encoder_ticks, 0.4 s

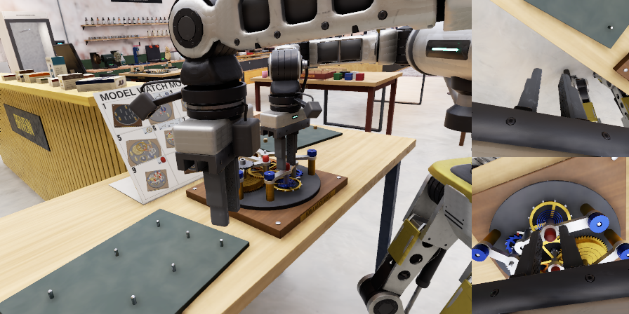R joints 88 23 -90 103 -92 89 128, 403 -40 98, 0 0 -100, 75 66 0, 24. L joints 111 41 -113 77 -72 85 9, 528 264 168, 0 0 -100, -40 -92 0, 24. Torso joints 425. Base. Camera 506 600 363, 1 -93 -36, -100 1 -7
3054,2309,1021,3215,1004,3065,3509,24,3310,2510,760,2922,1225,3013,2147,24,425,0,0,2048

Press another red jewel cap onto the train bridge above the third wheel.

3071,2317,1036,3221,1025,3084,3506,24,3309,2510,760,2923,1224,3013,2147,24,425,0,0,2048
